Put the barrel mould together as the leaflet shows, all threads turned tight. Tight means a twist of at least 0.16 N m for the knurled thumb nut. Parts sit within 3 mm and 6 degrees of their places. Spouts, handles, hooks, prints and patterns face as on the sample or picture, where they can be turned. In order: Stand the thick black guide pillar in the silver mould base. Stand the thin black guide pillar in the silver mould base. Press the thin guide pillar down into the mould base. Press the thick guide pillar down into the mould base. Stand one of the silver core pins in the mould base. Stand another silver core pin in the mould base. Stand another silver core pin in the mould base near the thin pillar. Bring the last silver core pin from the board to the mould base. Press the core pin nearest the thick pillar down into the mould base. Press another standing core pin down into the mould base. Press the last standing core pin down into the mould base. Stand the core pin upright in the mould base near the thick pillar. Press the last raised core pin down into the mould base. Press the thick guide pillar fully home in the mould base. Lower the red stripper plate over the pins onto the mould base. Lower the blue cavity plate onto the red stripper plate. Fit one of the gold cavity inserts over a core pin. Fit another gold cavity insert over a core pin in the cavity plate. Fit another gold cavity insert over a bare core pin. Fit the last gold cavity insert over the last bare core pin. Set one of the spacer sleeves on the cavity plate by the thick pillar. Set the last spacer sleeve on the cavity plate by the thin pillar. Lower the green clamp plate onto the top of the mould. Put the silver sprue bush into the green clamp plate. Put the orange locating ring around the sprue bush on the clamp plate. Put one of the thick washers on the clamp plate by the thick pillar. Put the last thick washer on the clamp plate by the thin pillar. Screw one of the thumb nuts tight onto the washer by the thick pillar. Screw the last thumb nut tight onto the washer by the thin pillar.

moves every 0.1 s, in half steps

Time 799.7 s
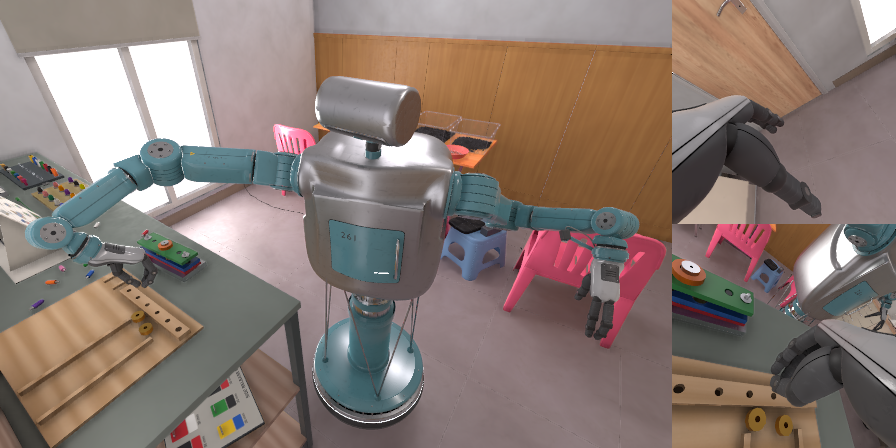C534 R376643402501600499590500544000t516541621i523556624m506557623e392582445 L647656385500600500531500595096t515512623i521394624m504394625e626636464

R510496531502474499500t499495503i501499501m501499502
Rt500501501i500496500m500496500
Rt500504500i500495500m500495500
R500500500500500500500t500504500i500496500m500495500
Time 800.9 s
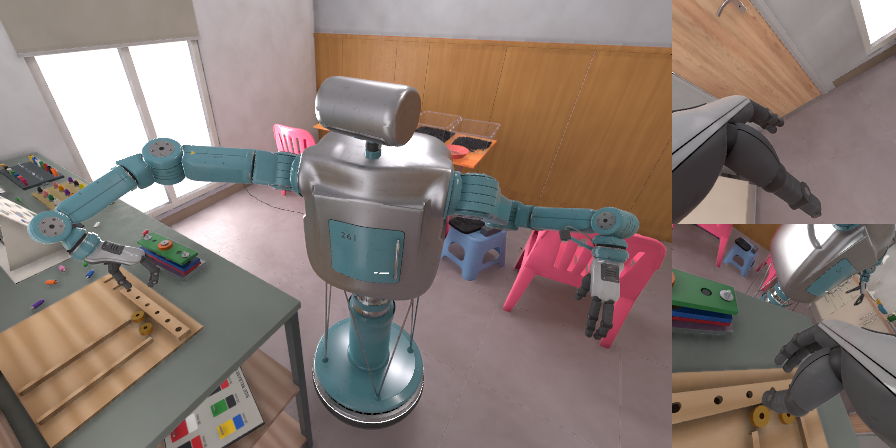C534 R376643402501600500597499524037t515521624i524573625m507573625e391583448 L647656385500600500531500595096t515512623i521394624m504394625e626636464

R496510485500538500500
R496510485498538501500
R496510485498538501500
R495510488500536500500
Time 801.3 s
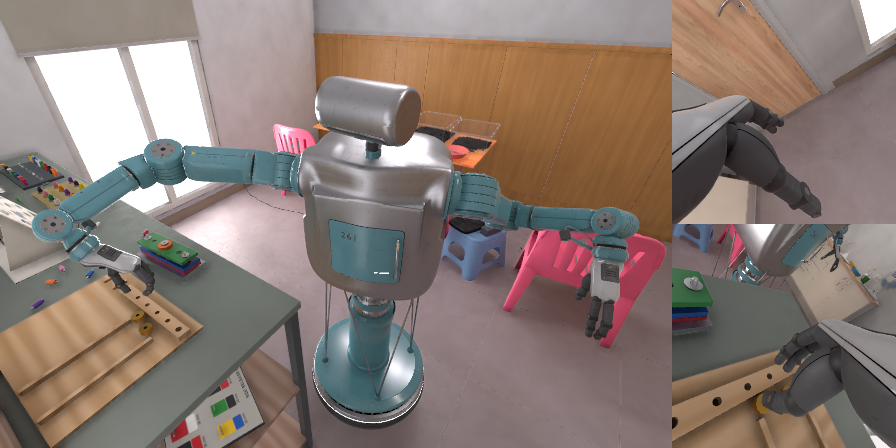C534 R375645398500600500600500492038t515520624i524573625m507573625e391584451 L647656385500600500531500595096t515512623i521394624m504394625e626636464

R495510488500536500500
R495512488500538500500
R497512487500538500500
R497512487500538500500
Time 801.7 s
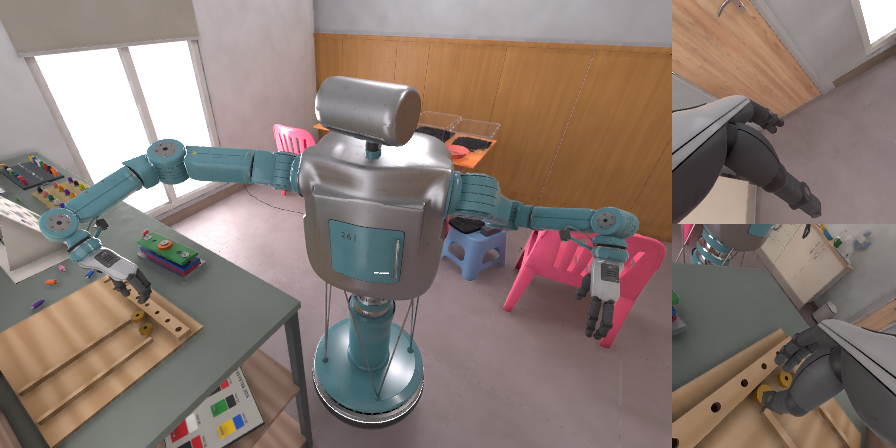C534 R374648396500600500595500469038t515520624i524573625m507573625e390586455 L647656385500600500531500595096t515512623i521394624m504394625e626636464

R496512485500538500500
R496514485500536500500
R497516487498536501500
R498520491498534501500
